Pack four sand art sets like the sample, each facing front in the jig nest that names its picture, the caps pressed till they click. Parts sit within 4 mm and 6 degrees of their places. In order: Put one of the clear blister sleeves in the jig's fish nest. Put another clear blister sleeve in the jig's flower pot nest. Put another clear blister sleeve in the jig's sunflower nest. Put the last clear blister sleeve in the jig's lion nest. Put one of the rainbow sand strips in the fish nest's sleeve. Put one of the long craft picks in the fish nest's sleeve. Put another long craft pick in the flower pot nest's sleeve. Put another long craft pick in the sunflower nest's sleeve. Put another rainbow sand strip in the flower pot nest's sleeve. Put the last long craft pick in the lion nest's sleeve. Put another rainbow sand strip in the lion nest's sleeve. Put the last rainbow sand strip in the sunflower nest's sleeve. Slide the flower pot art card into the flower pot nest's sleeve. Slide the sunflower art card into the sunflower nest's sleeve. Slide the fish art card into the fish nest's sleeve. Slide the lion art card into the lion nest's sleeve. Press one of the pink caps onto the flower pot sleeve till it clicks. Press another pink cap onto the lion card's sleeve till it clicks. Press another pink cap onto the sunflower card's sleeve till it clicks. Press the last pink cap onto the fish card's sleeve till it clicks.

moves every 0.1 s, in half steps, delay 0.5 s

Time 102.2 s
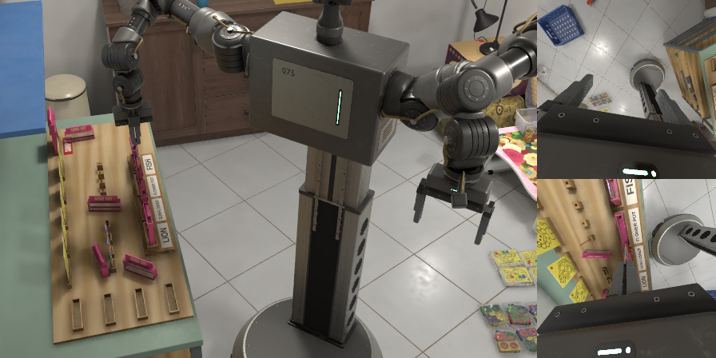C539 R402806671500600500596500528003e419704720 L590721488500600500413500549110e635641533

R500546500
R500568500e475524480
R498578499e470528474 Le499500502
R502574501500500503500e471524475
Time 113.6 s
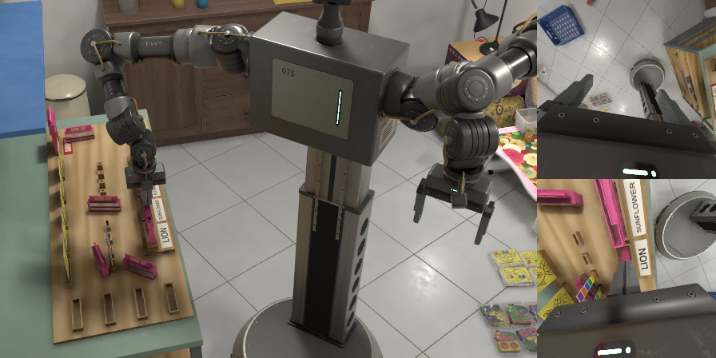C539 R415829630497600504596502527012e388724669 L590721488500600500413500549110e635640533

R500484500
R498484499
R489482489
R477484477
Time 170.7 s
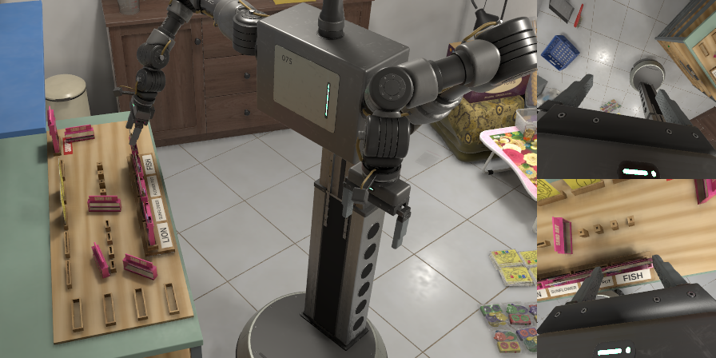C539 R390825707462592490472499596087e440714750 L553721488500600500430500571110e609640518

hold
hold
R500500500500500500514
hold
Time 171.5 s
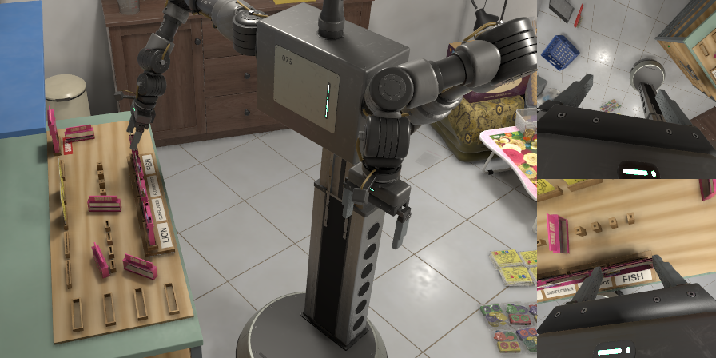C539 R390827707462592490472499596087e438714749 L553721488500600500430500571110e609640518

R500476500e509488507
R501472498e509484507
R497472495e506488505
R481472488
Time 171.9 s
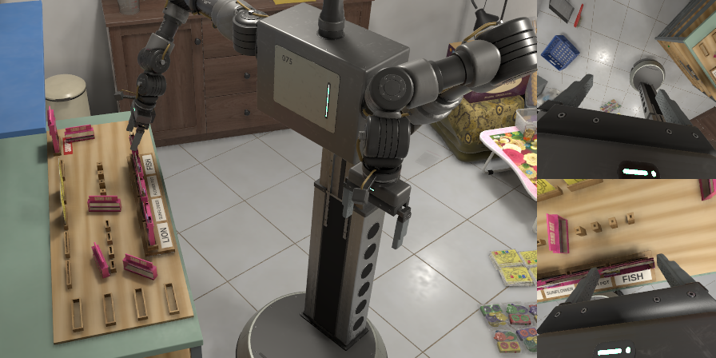C539 R390827707462592490472499596101e438714749 L553721488500600500430500571110e609640518

R469480475
R454492464499500502500
R441506456
R428512446
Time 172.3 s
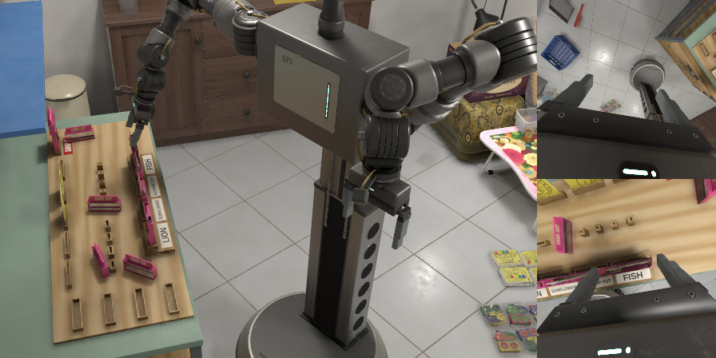C539 R390821707462592490473499596101e441712751 L553721488500600500430500571110e609640518

R420516437
R418520436499500502500
R421522438
R421522438500500503500
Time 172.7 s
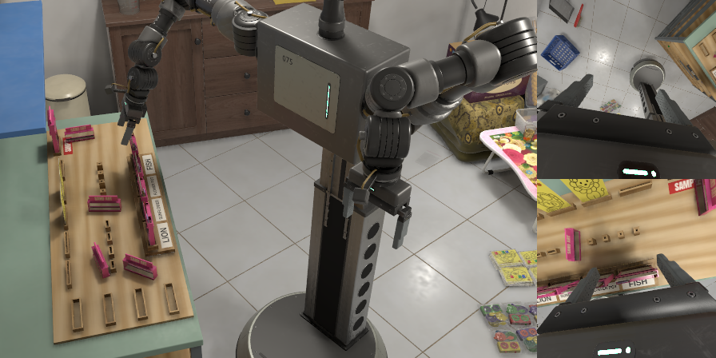C539 R383819701462592490472499596101e437712748 L553721488500600500430500571110e609640518

R428520443
R436518452500500503500
R448514462
R464510472
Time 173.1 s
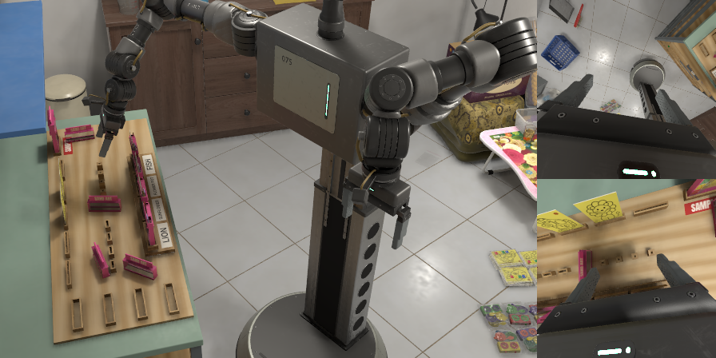C539 R364824687461592489472500596101e418715730 L553721488500600500430500571110e609640518

R478506483
hold
hold
hold
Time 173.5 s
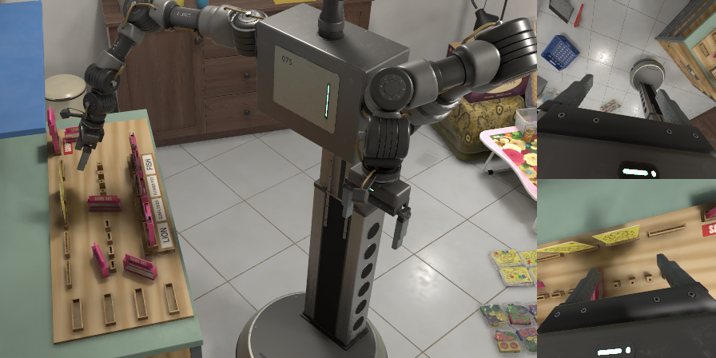C539 R350828677460591489472499596101e408719716 L553721487500600500430500571110e609640518

R500500500499500502500
R500500500
hold
hold
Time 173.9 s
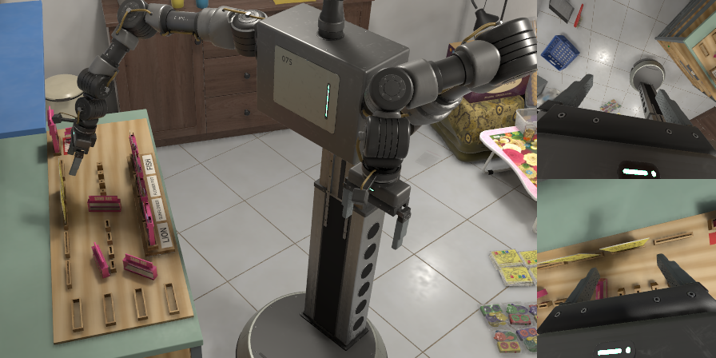C539 R348828674460591489472499596101e407720713 L553721488500600500430500571110e609640518

hold
R487504497
R472510493500502500500
R462512490
R462512490
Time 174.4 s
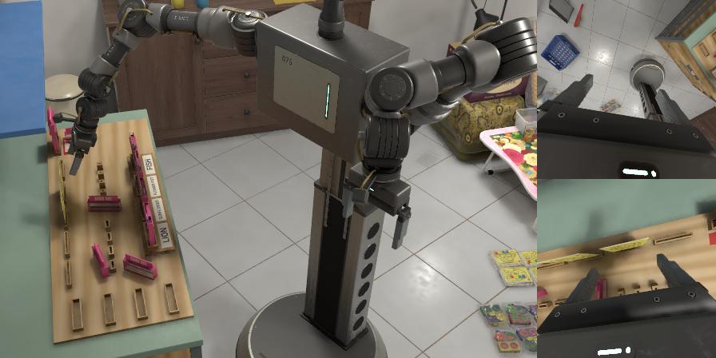C539 R348828675459591489472500596101e407720713 L553721488500600500430500571110e609640518

R468510492
R477508494
hold
hold
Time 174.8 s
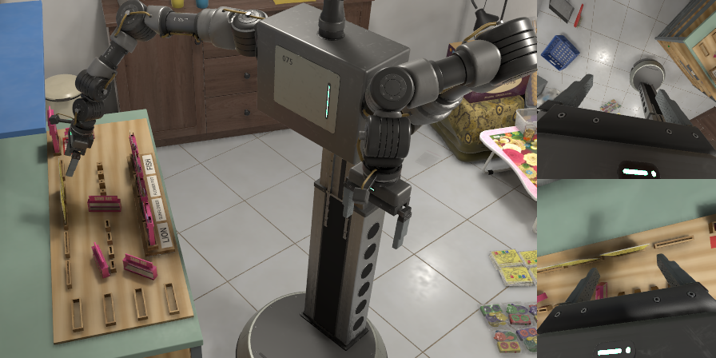C539 R344830674460591489473500596101e406721710 L553721488500600500430500571110e609640518

R500500500
R500500500500500500483
hold
hold
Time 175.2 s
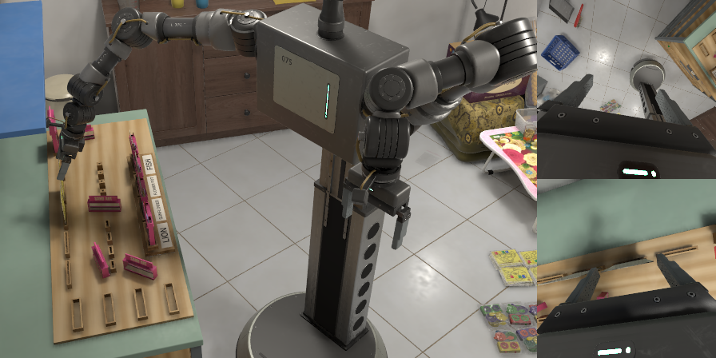C539 R338832672460591489473500596101e403724704 L553721488500600500430500571110e609640518

hold
R500494500
R500486500
R500480500
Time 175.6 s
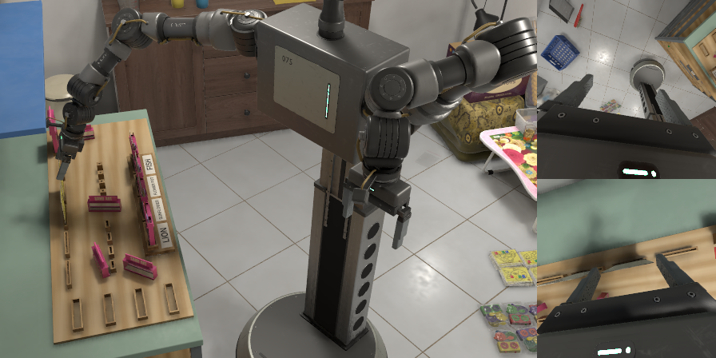C539 R338832672460591489473500596087e403724704 L553721488500600500430500571110e609640518

R500476500
R505472497
R517468488
R530464475e503472515
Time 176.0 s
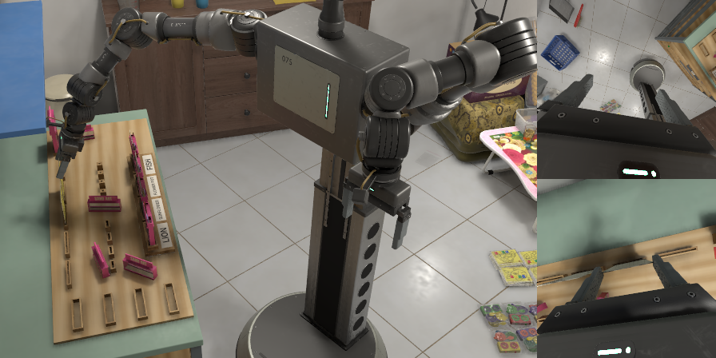C539 R338831672460591489473500596087e404724704 L553721488500600500430500571110e609640518

R542464467
R556464455
R572462444
R579460438500500497500
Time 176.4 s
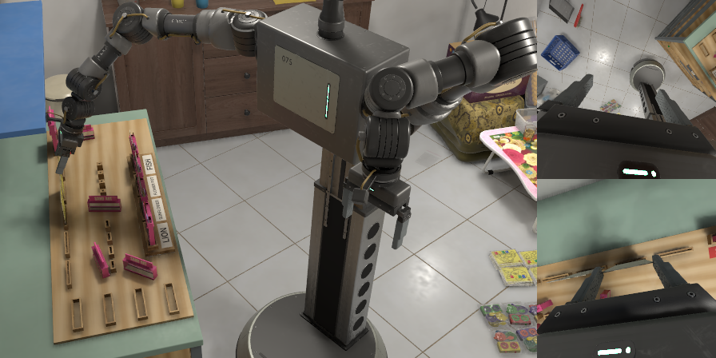C539 R339825671459591489473500596087e404720707 L553721488500600500430500571110e609640518

R583462436
R585466434
R583472433
R586476430e479488453
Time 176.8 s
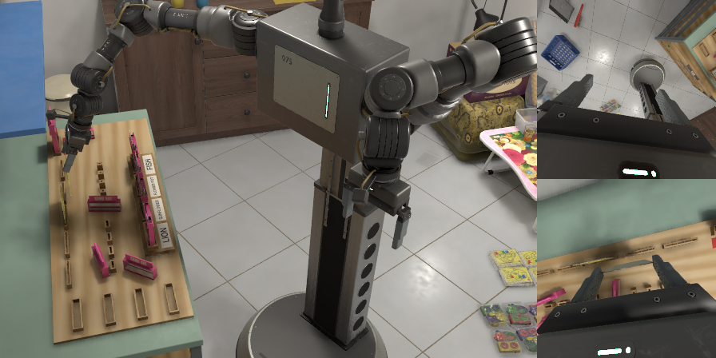C539 R348818664459591489473500596087e405716710 L553721488500600500430500571110e609640518

R588480430e473486438
R587480431501500498500
R587480431501500496500
R587480431
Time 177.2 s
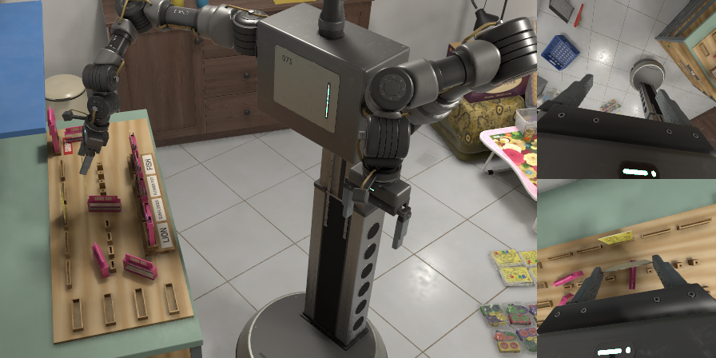C539 R368810649460591489473500596087e404713709 L553721488500600500430500571110e608640518

R587480431e475484379
R581482436e484484375
R570484446e490482380
R557488456e500472393
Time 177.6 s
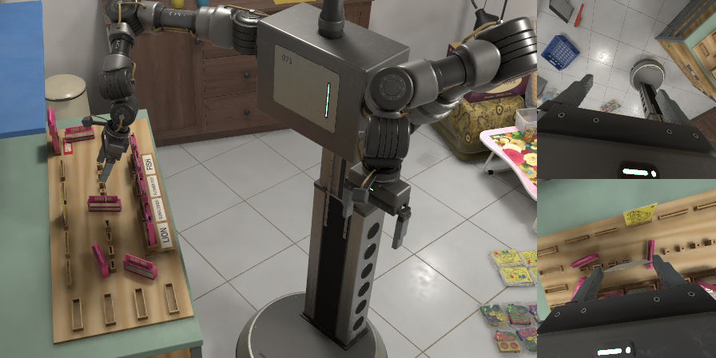C539 R386806635461591489473500596087e399711695 L553721488500600500430500571110e609640518

R542494469501500498500e504474417
R526494480
hold
hold
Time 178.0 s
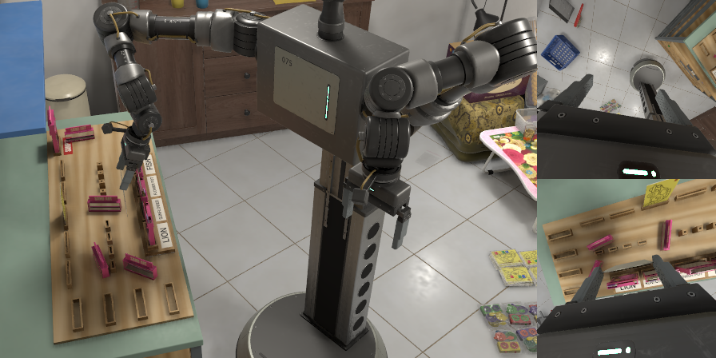C539 R401802623461592489473500596087e396709676 L553721488500600500430500571110e608641518

hold
hold
hold
hold
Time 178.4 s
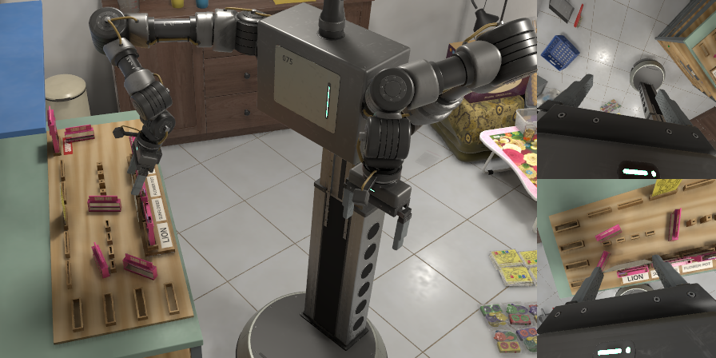C539 R409800617462592490474500596087e397705659 L553721487500600500430500571110e609640518

hold
hold
hold
R508500503
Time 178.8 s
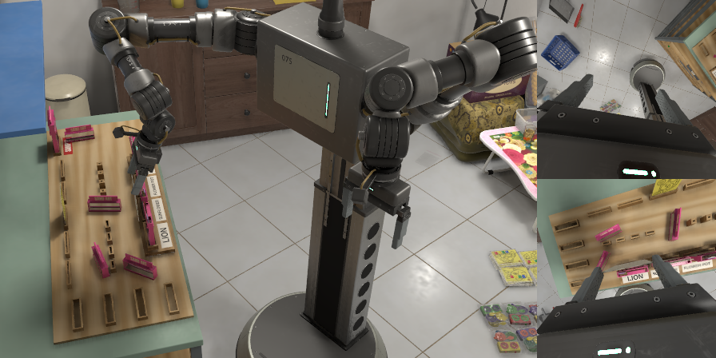C539 R409800617462592490473500596087e397705659 L553721488500600500430500571110e609640518

R516500505
R522500504e504494475
R522502504501502498500e505488471
R519502505e505490471
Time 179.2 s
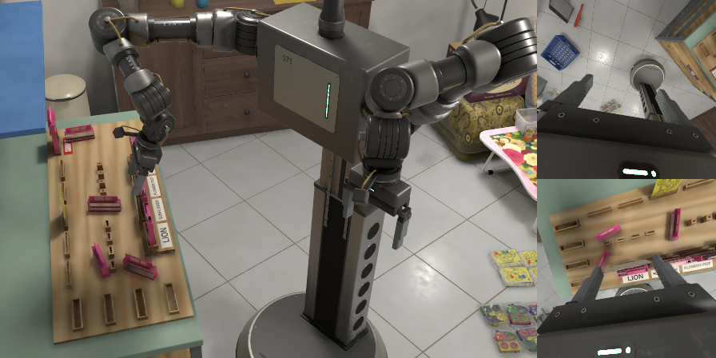C539 R409800617462592490473500596087e397705659 L553721488500600500430500571110e609640518

R518504506e505490474
R512512504
R503518502
R499516502
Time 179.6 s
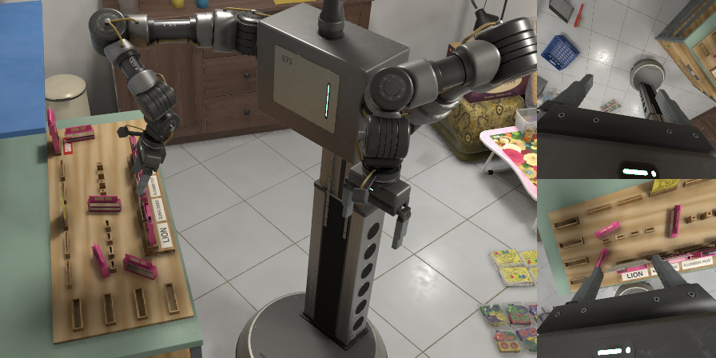C539 R412801618462592490474500597087e397704655 L553721488500600500430500571110e609640518

hold
hold
hold
hold
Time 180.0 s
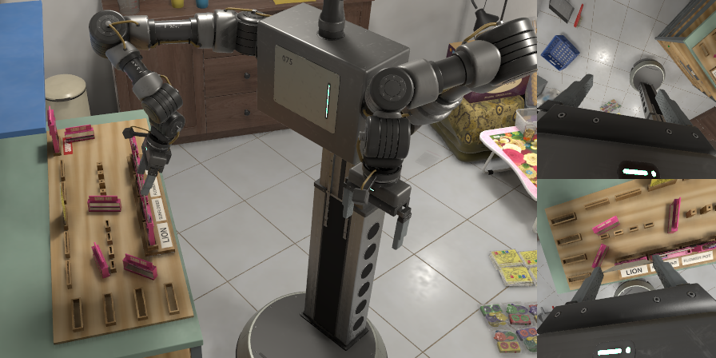C539 R415803619462592490474500597087e398704651 L553721487500600500430500571110e609640518

hold
hold
R500522500
R500546500
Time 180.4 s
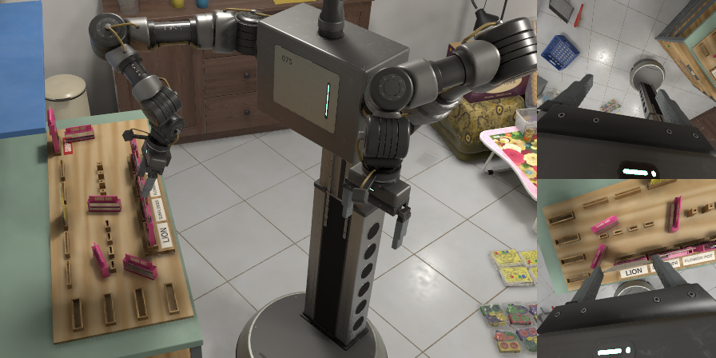C539 R415804619463592490474500597087e398705651 L553721488500600500430500571110e609640518

R500566500
R500576500
R502574501e502572517
R502564501e504566521
